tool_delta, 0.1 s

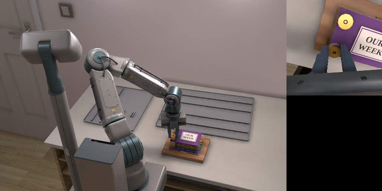R 62 1189 1294, -2 100 1, 100 2 4, 22. Base. Camera 1285, -4 59 80, 100 6 0

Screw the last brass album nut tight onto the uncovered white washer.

R501501502500500564497
